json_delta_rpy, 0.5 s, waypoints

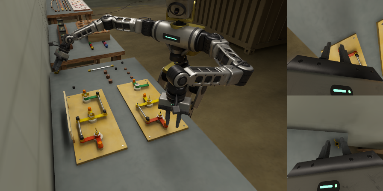R 550 -605 905, 61 -8 -79, -13 -99 0, 33. L 521 319 966, 1 0 -100, 38 -92 0, 28. Base. Camera 1008 621 1496, -60 -56 -58, -68 74 -1

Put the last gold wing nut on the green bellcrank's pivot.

{"right": {"position": {"x": -3.6, "y": -0.9, "z": -27.1}, "rotation": {"roll": 0.0, "pitch": 0.1, "yaw": -0.7}}, "left": {"position": {"x": -0.3, "y": -0.1, "z": 0.1}}}
